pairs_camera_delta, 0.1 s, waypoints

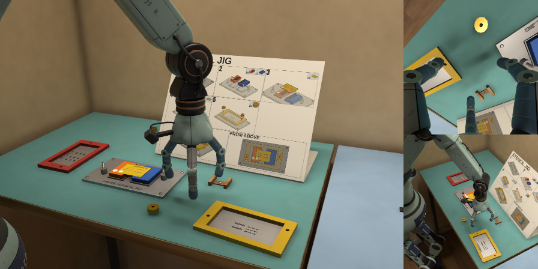R -17 94 811, 3 94 35, 0 -35 94, 108, tips 0 -62 147, 53 31 147, -54 31 147. Base. Camera 457, -2 -93 -38

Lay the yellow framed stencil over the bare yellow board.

position x=+49 y=+15 z=-39 rotation rx=+1.2 ry=+21.3 rz=+8.6 grip=+19 thumb thumb_x=+0 thumb_y=-12 thumb_z=+0 index index_x=+11 index_y=+6 index_z=+0 middle middle_x=-11 middle_y=+6 middle_z=+0 | base forward=+0 left=+0 turn_left=+0.0
